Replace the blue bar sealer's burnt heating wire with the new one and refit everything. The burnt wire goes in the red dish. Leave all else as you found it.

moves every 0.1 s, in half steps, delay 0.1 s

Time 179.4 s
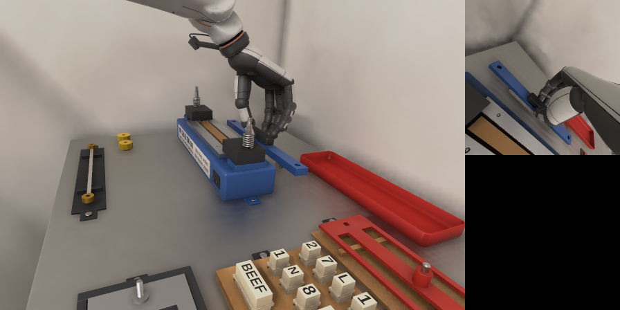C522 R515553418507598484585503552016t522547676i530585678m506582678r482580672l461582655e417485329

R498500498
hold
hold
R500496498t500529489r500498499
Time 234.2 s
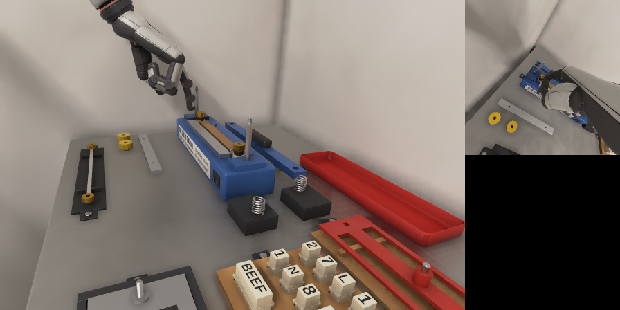C522 R455540417492600497592508539000t546611634i540656672m508557591r486553583l469554578e391472306

R512498501
R512498501
R510500501
R504502500
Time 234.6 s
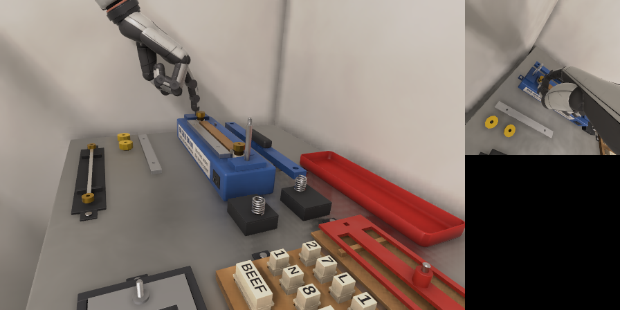C522 R457540418492600497592509539000t546611634i540656672m508557591r486553583l469554578e392472307

R500502500
R500504500
R500502502
R498500504
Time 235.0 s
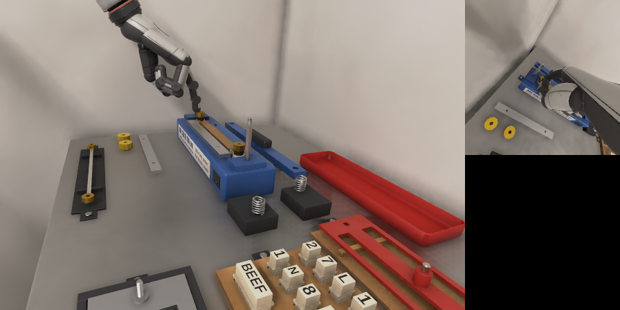C522 R458541419492600497592508539000t546611634i540656672m508557591r486553583l469554578e392472308

R497498508
R497498510
R499498510
R499496510
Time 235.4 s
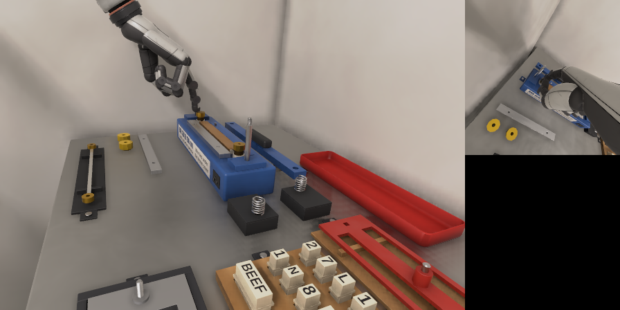C522 R457541421492600497592508539000t546611634i540656672m508557591r486553583l469554578e392473310

R497492506
R496486500
R494478495
R494476495
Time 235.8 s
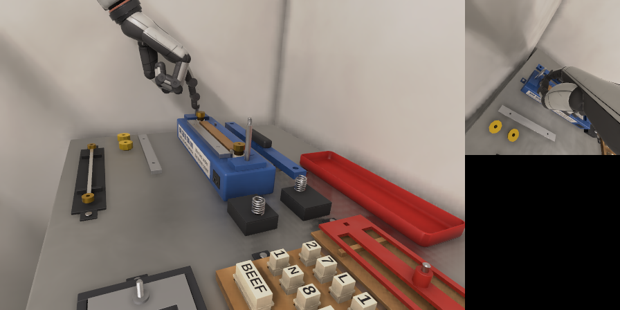C522 R456539422492600497592508539000t546611634i540656672m508557591r486553583l469554578e393473311

R496480496
hold
hold
hold
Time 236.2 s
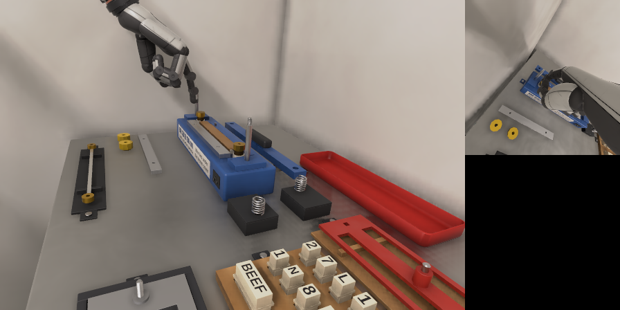C522 R456536422492600497592508539000t546611634i540656672m508557591r486553583l469554578e392473310

Rt500498503
Rt498478522i494498502m500500502r500500501
Rt491434544i488496503m500502507r500500502l501500501
Rt484397539i485493503m501501508r500502507l501500502
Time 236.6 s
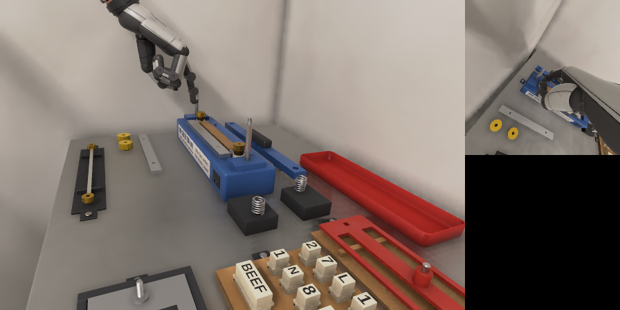C522 R456536422492600497592508539000t546599648i537655673m508557592r486553583l469554578e392473310

Rt481407520i489494503m501503511l502500502
Rt483435498i493496501r500501504l501501505
Rt490470494m500503506r500501502
Rr500501502l500501504
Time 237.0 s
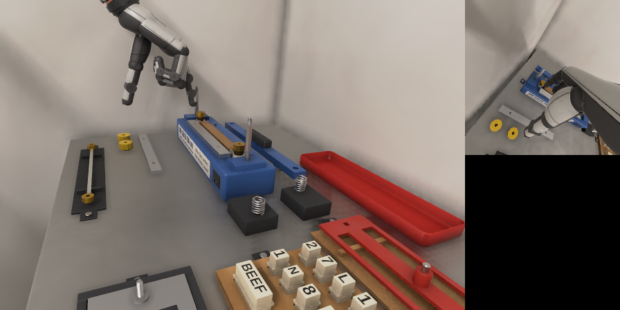C522 R456536422492600497592508539091t524492677i522649676m509560604r486555590l470554582e392473310

hold
Rr500501502l500501501
hold
R502498496t500510501i500488502r499501502
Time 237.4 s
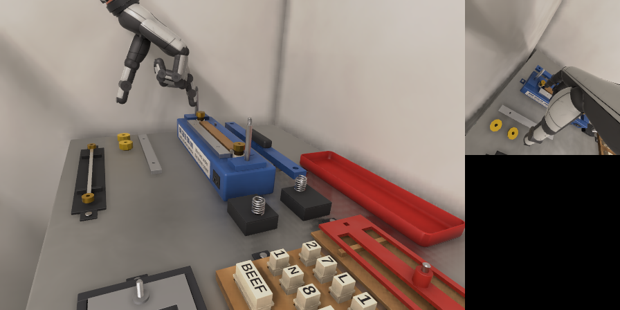C522 R456536422492600497592508539099t522484675i522648676m509562606r486556592l470555584e392473310

R507500493t500516501i500483502
R511500491502502500500t500516501i500483501
R513500489t500513500i500487500
R515500489502502500500t500514500i500487500
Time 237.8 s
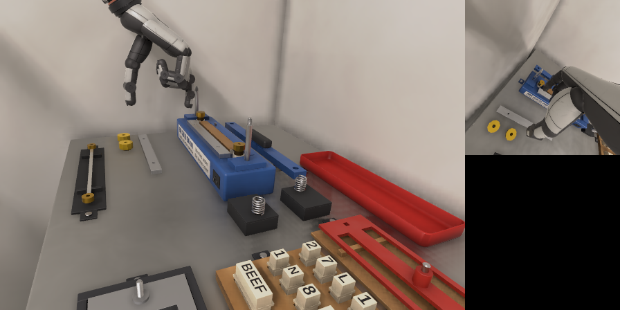C522 R457537421492600498592508538073t522501676i522630678m509562606r486557594l469556585e392473310

R513500489t499514500i499487500
R513500489502500498500t500513500i500487496
R513500489502502498500t500510497i500488489
R513500489502502500500t500510491i502488481
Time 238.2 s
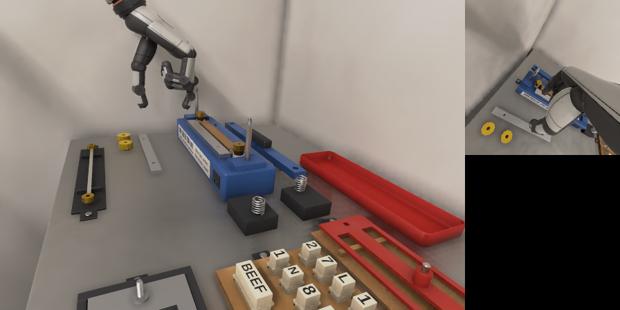C522 R460537419493600499592507538048t521517676i521612675m509562606r486557594l469556585e393473309

R513500489502500500500t501510484i502489484
R513500489502500498500i502490490
R513500489502502498500t500503491i500497497
R513500489t501507493i500497499
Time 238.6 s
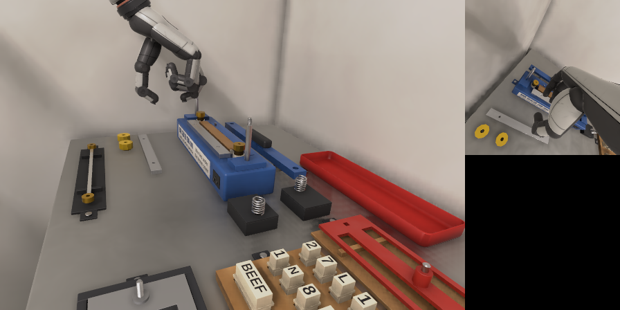C522 R463538417493600500593507537029t523529661i524597657m509562606r486557594l469556585e392472308

R513500489502502500500t501508496i500499500
R513500491t500501501i501497499m500500499r500500499l501500499
R513500491502502498500t500496501i500499500r501500500l501500500
R513500489t500500498i500497500
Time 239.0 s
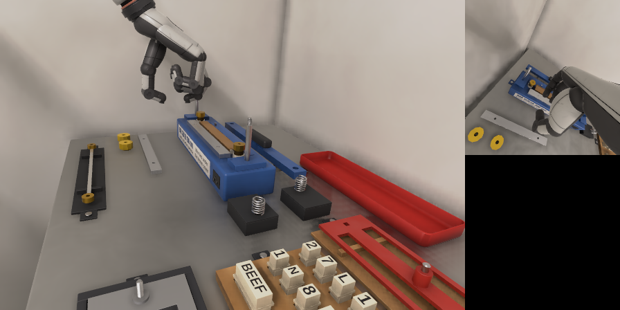C522 R466538416493600501593506536023t523534658i524595656m509562605r486557593l470556584e393472307

R513500487r500500501
R515500489502500500500m500500501
R513500491t501503499
R513500489502502498500t501506499i501496499m500500499r500500498l500500499
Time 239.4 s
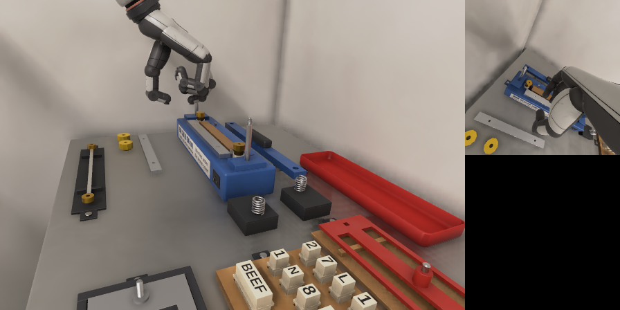C522 R469538414493600503593505536021t523535655i524593656m509561605r486557594l470556585e393472306

R513500489502502498500t500501500i500500501m500501500r500500499l500500501
R513500489t500501500i500499500l501500500
R513502489502502500500t500501500i499502500m500500501r500500501l500500501
R513502489i500501500
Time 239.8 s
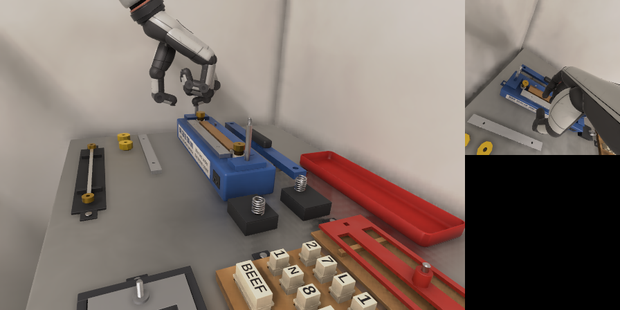C522 R472539412494600504594504535018t524538654i524592657m509562605r486557593l470556585e393472305

R513500489502502498500t500501500
R513500491
R513500491502500498500
R513500491
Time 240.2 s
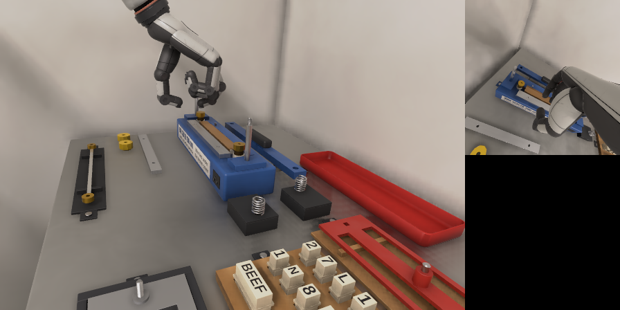C522 R475539411494600505594503534017t524540654i524593657m509562606r486557594l469555585e393472304

R513500489502502500500
R513500489502502500500
R513500489502502498500
R513500489
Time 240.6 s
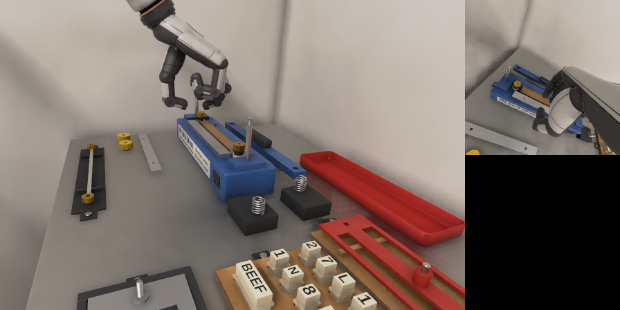C522 R478540409495600507594503533017t524540654i525593657m509562606r486557594l469555585e393472304

R513500489502500500500
R513500489504502500500
R513500489
R513500491
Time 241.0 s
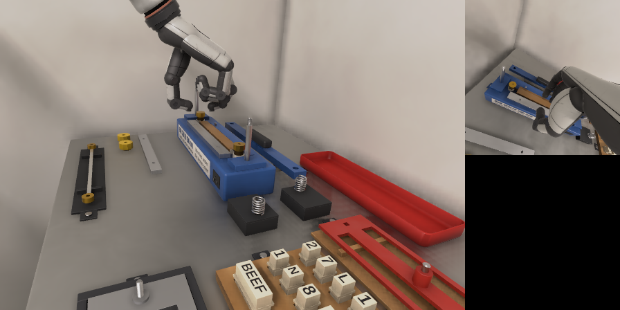C522 R481540407495599509595502532017t524540654i525593657m509562606r486557594l469555585e393472303

R513500491502500498500
R513500489502502498500
R513500489
R513500489
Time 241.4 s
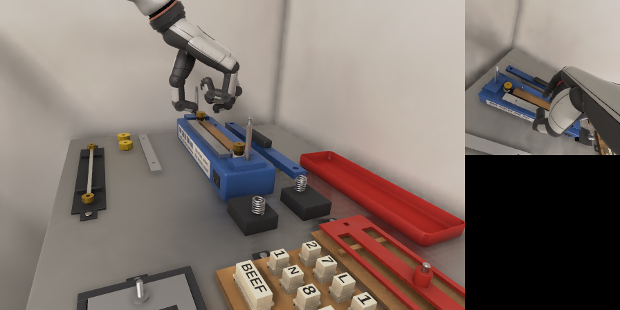C522 R484541405496599510595501531017t524540654i524593657m509562606r486557594l469555585e393472303

R513500489502500498500
R511500491
R505500494502502500500
hold
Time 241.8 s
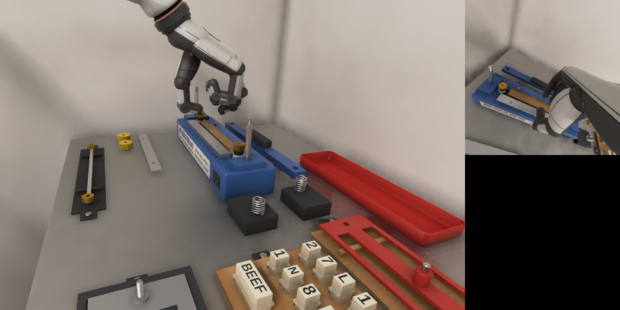C522 R487541404496599511595500531017t524540654i525593657m509562606r486557594l469555585e393472302

hold
hold
hold
R481496504498498500500
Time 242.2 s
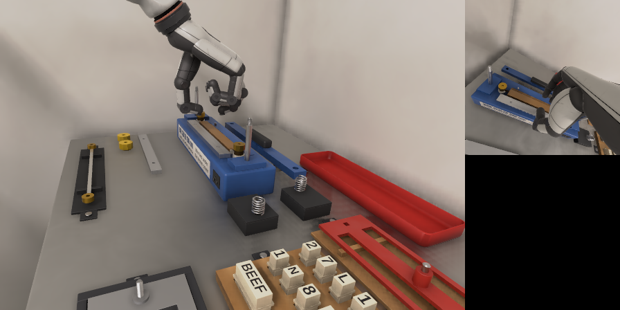C522 R487541404496599511595500530017t524540654i524593657m509562606r486557594l469555585e393472302

R461494508496496502500
R442494514494496501500
R428494517492494503500
R420492520490492503500
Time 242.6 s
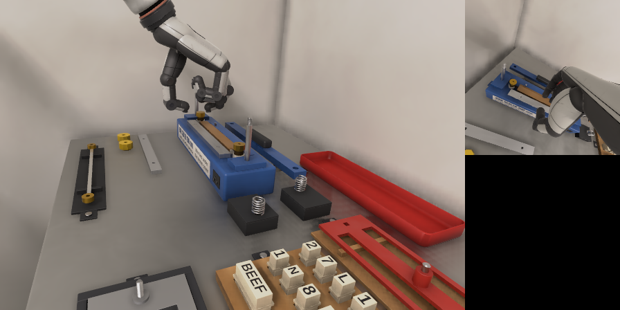C522 R477540406495600507594502533017t524540654i524593657m509562606r486557594l469555585e391471301

R417490522490492503500
R422492520490494503500
R430494517491494505500
R448496513493496505500
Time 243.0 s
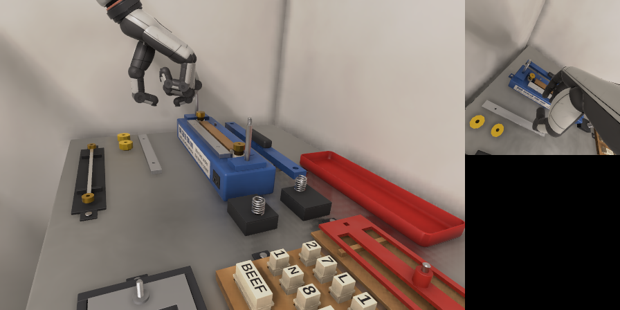C522 R462539410494600500593505537017t524540654i525593657m509562606r486557594l469555585e389471301

R467496507496496504500
R484498502
hold
hold
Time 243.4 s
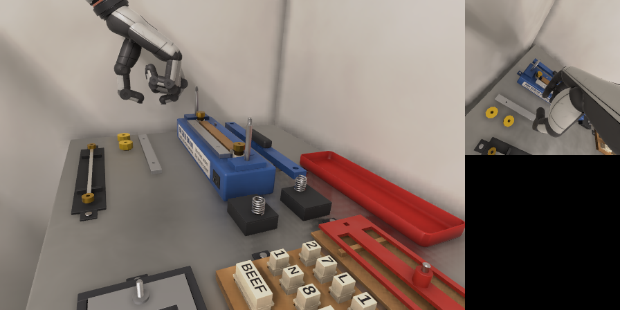C522 R453538412493600497592508539017t524540654i525593657m509562606r486557594l469555585e389471301

hold
R500498498t506503502i499504502m500500501
Rt536520503i498528510m499501521r500499507l501500501
Rt561546492i499568506m496543565r497513549l500500520
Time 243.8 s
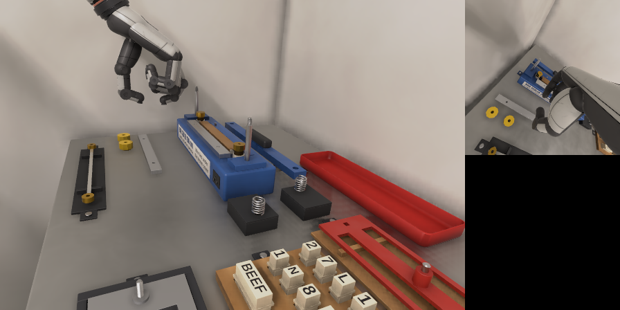C522 R453538412492600497592509539016t528541656i524596658m509561607r486557594l469555585e389471301

Rt561569472i505588489m496618561r492573576l489531557
Rt530578455i511570477m499643518r489636542l475591552
Rt496565455i512536480m501604478r491624500l473616510
Rt484538471i510513489r498568474l482583479
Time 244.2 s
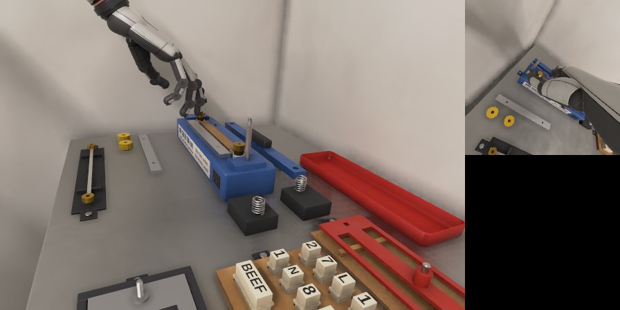C522 R453539412492600497592509539048t599622623i530691649m505691667r476660668l452616650e389471301

Rt489514489i505503498m500507494l497525485
Rt496495508i504491509m500472517r502490507l499503497
Rt491483521i504480517m501392521r505429525l503475516
Rt478474526i503466524m502354467r509369490l516414514
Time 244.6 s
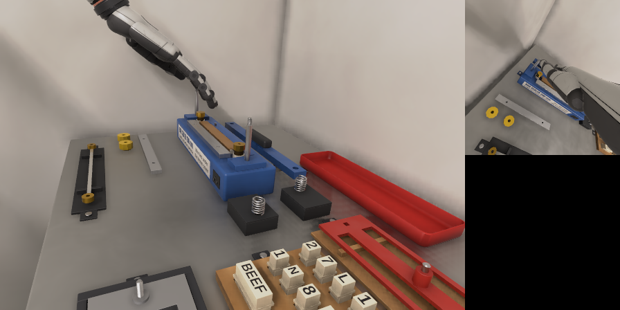C522 R453538412492600497592509539028t583643610i538692649m506691666r476688654l442668628e389471301

Rt467476519i502474516m502389418r509378433l526387469
Rt474482510m501457423r508436414l519419435
Rt485490503i500490505l512473440
Rt496497499m500501491l504499478
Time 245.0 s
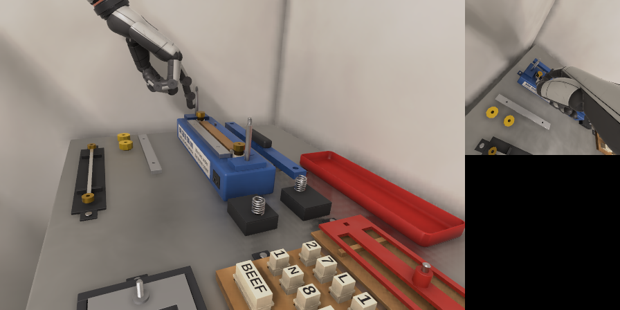C522 R453538412492600497592509539000t549615634i541662669m508557596r486552592l467552591e389471301

Rt499497500r500501496l501501493
R497504506t500498500l501501497
R492514521
R489528529l500500499
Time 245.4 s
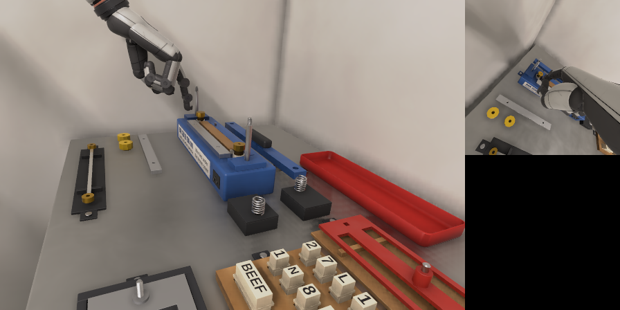C522 R453539413492600497592509539000t547611634i541656673m508557591r486554584l469553578e389471302

R489540529
R490540519
R495530508
R500514498
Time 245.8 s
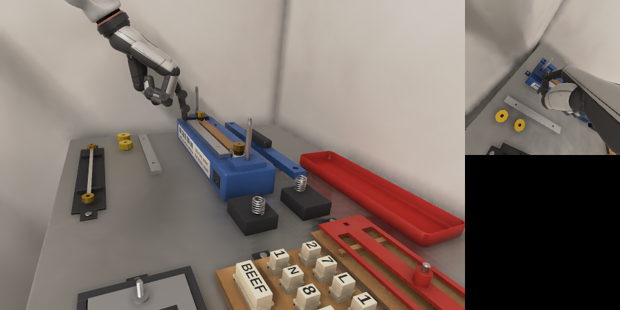C522 R451548419492600496592509539000t546611634i541656673m508557591r486554584l469553578e391472307

R502506496
R506502497
R510500497
R511500495
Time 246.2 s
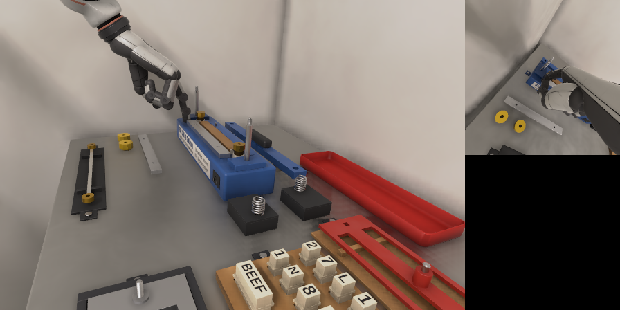C522 R452549419492600497592508539000t546611634i541656673m508557591r486554584l469553578e391472307

R507500491i500500499
R505500488
R503500488
R503500488i498500500
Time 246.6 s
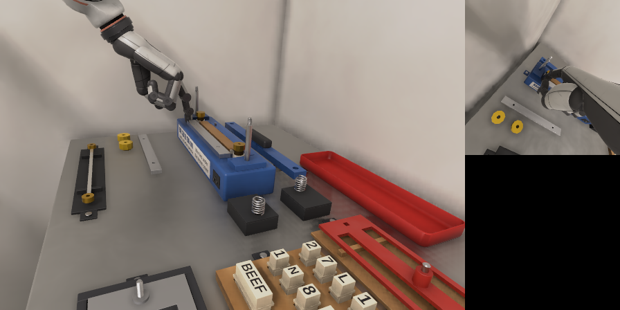C522 R453549418492600497592508539000t546611634i543656671m508557591r486554584l469553578e391472307

Ri497498501
Ri496498501
Ri495498502
R501498494
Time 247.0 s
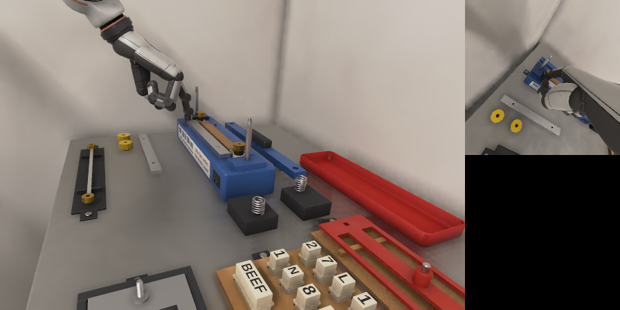C522 R453549417492600497591508540000t546611634i544657671m508557591r486554584l469553578e390472306

R499496494i494498501
R499494494
R501490494i494497501
R501488494
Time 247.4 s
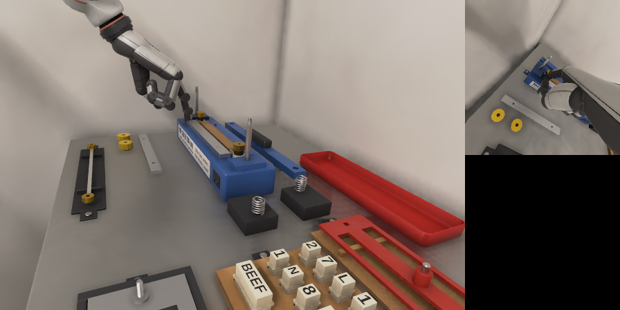C522 R453548417492600497591509541000t546611634i543657672m508557591r486554584l469553578e390472305

R503486494i494496502
R503484492
R503484494i495498501
R503484494
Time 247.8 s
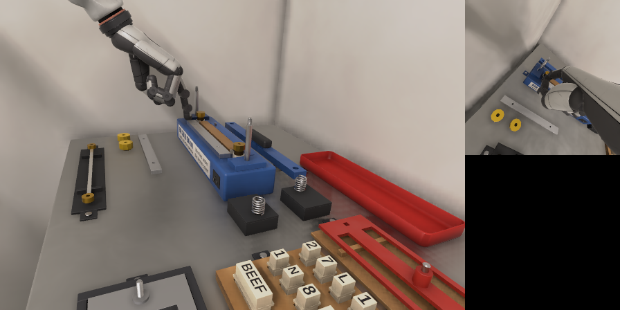C522 R453546417492600497591509541000t546611634i540655673m508557591r486554584l469553578e390472305

R502484496i500501500
R502484498i504502499
R502484498
R500486498i503501499
